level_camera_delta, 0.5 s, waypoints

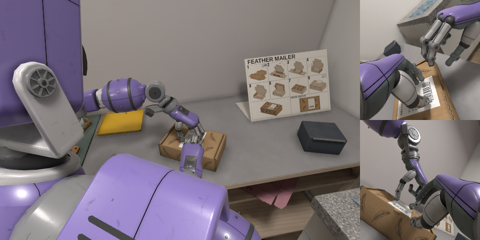R 11 457 459, 18 61 77, 14 -79 60, 40, tips 15 19 125, 24 74 126, 6 74 125, -10 40 66. L 3 468 538, 5 100 -1, -96 5 26, 37, tips 15 -21 125, 24 -72 125, 6 -72 125, -10 -41 66. Base. Camera 558, -4 57 82, 100 7 0

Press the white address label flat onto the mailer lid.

R500500500500500500501t500500500i500500500m500499500r500500500 L494518492500500500501t500499500i500500500m500500500r500501499 B499500500
